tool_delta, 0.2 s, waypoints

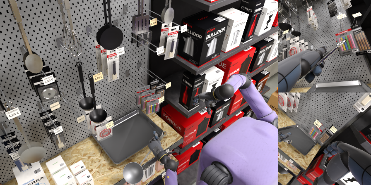R 342 936 933, 0 100 0, -61 0 79, 83, tips 17 -11 104, 26 92 107, 7 92 107. L 80 1172 895, -23 48 85, 65 72 -23, 0, tips 58 -82 67, 26 -20 52, 7 -20 52. Camera 2250, 0 66 75, 100 0 0

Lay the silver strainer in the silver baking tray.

R500499504500500500500 L498503502500501501500t501501500i500496497m500497493
